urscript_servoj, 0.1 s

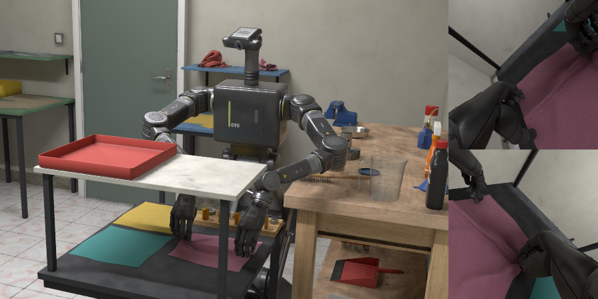R joints 84 13 -103 67 -128 49 -117, 632 -23 34, 0 0 -100, 99 17 0, 0, tips 16 52 119, 22 57 125, 4 55 124, -12 52 121, -27 54 110. L joints 74 34 -86 74 51 -48 43, 635 177 28, 0 -1 -100, -98 17 0, 68, tips 15 -5 124, 21 -89 125, 4 -88 125, -13 -89 122, -28 -90 109. Torso joints 253. Base. Camera 2189 605 767, -92 -30 -25, -32 95 3
servoj([1.4595, 0.2339, -1.7946, 1.1653, -2.2413, 0.8634, -2.0445]) # right
rq_move(255) # right
set_thumb([0.016, 0.052, 0.119]) # right
set_index([0.022, 0.057, 0.125]) # right
set_middle([0.004, 0.055, 0.124]) # right
set_ring([-0.012, 0.052, 0.121]) # right
set_little([-0.027, 0.054, 0.110]) # right
servoj([1.2839, 0.5952, -1.4982, 1.2966, 0.8820, -0.8311, 0.7503]) # left
rq_move(74) # left
set_thumb([0.015, -0.005, 0.124]) # left
set_index([0.021, -0.089, 0.125]) # left
set_middle([0.004, -0.088, 0.125]) # left
set_ring([-0.013, -0.089, 0.122]) # left
set_little([-0.028, -0.090, 0.109]) # left
set_torso([0.253])
set_base([0.000, 0.000, 0.0000])

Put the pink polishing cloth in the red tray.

set_thumb([0.018, 0.064, 0.113]) # right
set_index([0.020, 0.043, 0.119]) # right
set_middle([0.005, 0.050, 0.122]) # right
set_ring([-0.012, 0.053, 0.121]) # right
servoj([1.2813, 0.5927, -1.4983, 1.2957, 0.8782, -0.8301, 0.7535]) # left
rq_move(75) # left
set_index([0.021, -0.089, 0.126]) # left
set_ring([-0.012, -0.088, 0.122]) # left
set_little([-0.028, -0.091, 0.109]) # left
set_base([0.000, 0.000, -0.0004])
